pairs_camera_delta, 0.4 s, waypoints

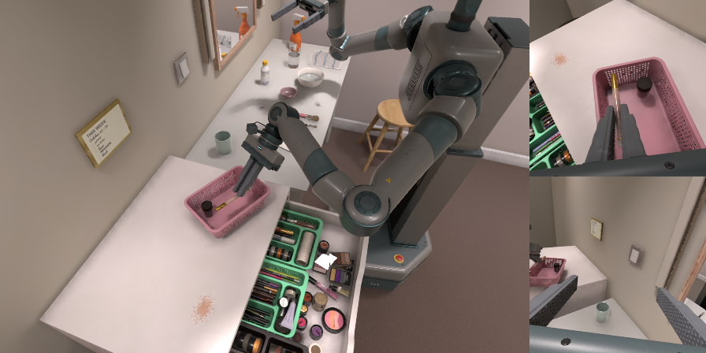R 76 -586 1169, -80 58 -15, -55 -63 55, 128. L -77 44 934, -51 82 28, -64 -57 52, 10. Camera 949, 0 -66 -75

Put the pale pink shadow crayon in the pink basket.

R: position x=+1 y=+0 z=+0 rotation rx=+0.0 ry=-0.1 rz=+0.0 | L: position x=-11 y=-14 z=+13 rotation rx=+0.0 ry=-3.3 rz=-3.1 grip=-1
